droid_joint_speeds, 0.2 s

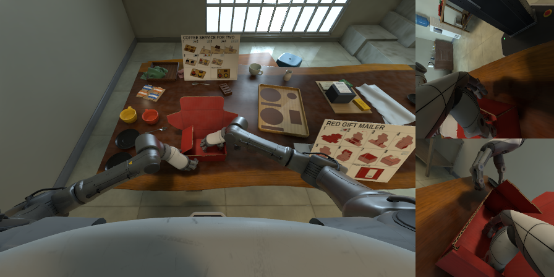R joints 31 29 -57 97 60 -55 -38, 523 -26 19, 7 1 -100, -3 100 1, 58, tips 13 14 134, 25 89 135, 6 88 135, -11 89 132. L joints 12 44 -50 129 47 -61 -83, 437 108 89, 60 -20 -78, 61 74 28, 69, tips 11 -6 134, 25 -91 135, 7 -91 135, -11 -92 131. Torso joints 822. Base. Head 0 57. Camera 121 0 757, 54 0 -84, 0 -100 0

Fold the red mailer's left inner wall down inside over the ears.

[0.01, 0.00, 0.00, -0.01, 0.01, 0.00, 0.00, 0.38, 0.000, 0.000, 0.000, 0.000, 0.000, 0.000, 0.000, 0.000, 0.000, 0.000, 0.000, 0.000, -0.01, -0.04, -0.03, -0.09, -0.02, 0.05, -0.05, 0.45, 0.002, -0.007, -0.002, 0.000, 0.000, 0.000, 0.000, 0.000, 0.000, 0.000, 0.000, 0.000, -0.003, 0.000, 0.000, 0.00, 0.00, 0.00]
